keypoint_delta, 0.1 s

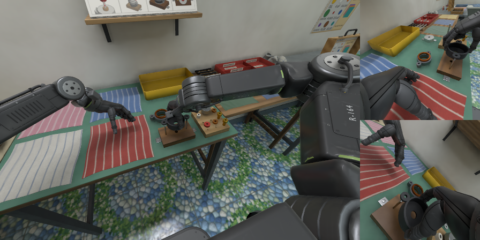R -16 372 371, 1 100 1, -49 0 87, 68, tips 14 -1 104, 20 79 105, 5 80 105, -9 36 47, -19 35 43. L -213 383 354, 39 83 -41, -35 -28 -90, 81, tips 13 10 103, 18 -89 104, 3 -90 105, -11 -90 102, -24 -88 86. Base. Head -20 45. Camera 467, 0 71 71, 100 0 0

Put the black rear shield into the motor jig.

R502504500491500513504499487t500517501i499490501m500492500r500499500l500500500 B500500500 E500500
